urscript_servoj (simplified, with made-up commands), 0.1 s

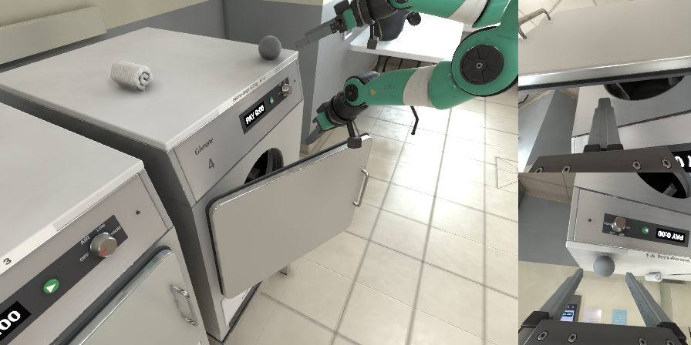R joints 16 -34 133 0 -38 0, 297 -286 1230, 84 -25 -48, 28 96 0, 80. L joints -52 11 57 0 -33 0, 265 -144 1005, 35 -45 -82, 79 61 0, 0. Torso joints 619. Base. Camera 326 564 1465, 9 -77 -64, -99 -11 -2
right: servoj([0.2797, -0.5900, 2.3153, -0.0079, -0.6594, 0.0053])
right: rq_move(0)
left: servoj([-0.9137, 0.1874, 1.0004, -0.0025, -0.5787, 0.0015])
left: rq_move(255)
set_torso([0.619])
set_base([0.000, 0.000, 0.0000])

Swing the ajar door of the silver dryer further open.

right: servoj([0.2771, -0.4640, 2.2554, -0.0070, -0.7815, 0.0088])
left: servoj([-0.9133, 0.1635, 0.9293, -0.0017, -0.4845, 0.0003])
